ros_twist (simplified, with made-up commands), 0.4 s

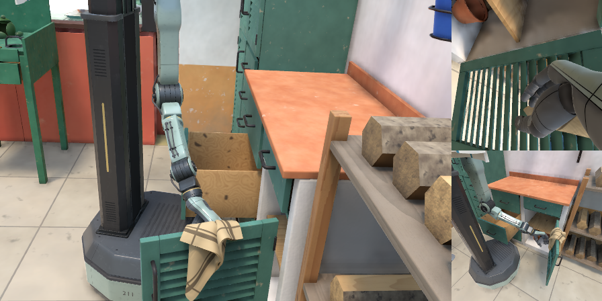R 312 -429 501, -12 -57 -82, 98 -22 1, 31, tips 20 31 149, 27 81 150, 5 81 150, -16 88 145. Camera 491 -1438 1364, -11 89 -44, 99 15 6

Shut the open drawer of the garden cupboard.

twist: {linear: {x: -0.074, y: 0.129, z: 0.015}, angular: {x: 0.38, y: -0.09, z: -0.17}}
gripper: {position: 0.030}
thumb: {thumb_x: 0.000, thumb_y: 0.000, thumb_z: 0.000}
index: {index_x: 0.000, index_y: 0.000, index_z: 0.000}
middle: {middle_x: 0.000, middle_y: 0.000, middle_z: 0.000}
ring: {ring_x: -0.002, ring_y: -0.004, ring_z: -0.002}
